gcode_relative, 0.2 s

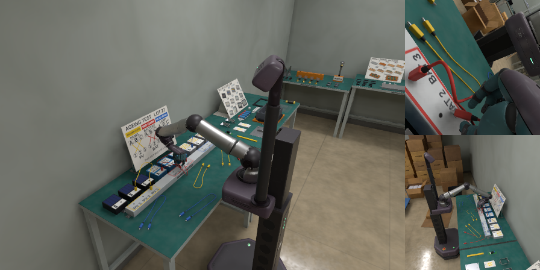R 544 -22 76, -19 27 -94, -96 -26 12, 11, tips 15 28 124, 15 65 125, 6 44 74, -10 41 66, -21 40 59. Base. Camera -328 1086 1040, 47 -75 -47, -85 -53 0

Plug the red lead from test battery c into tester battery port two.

G91 G1 X-0.9 Y1.1 Z-3.0 A0.0 B0.0 C0.0 S9.7
M100 (thumb) 0.1 0.2 0.5
M100 (index) 0.1 0.2 0.5
M100 (middle) 0.8 0.0 0.5
